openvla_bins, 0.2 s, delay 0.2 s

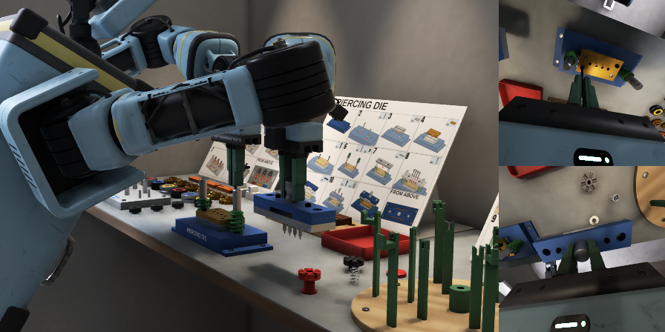R 74 45 1290, 1 99 15, 51 13 -85, 24. L -27 26 1498, 0 99 15, -56 -12 82, 4. Base. Camera 384, 0 -99 -15

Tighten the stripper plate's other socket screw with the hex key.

128 128 128 128 128 128 1 127 128 127 129 214 140 1 128 128 128
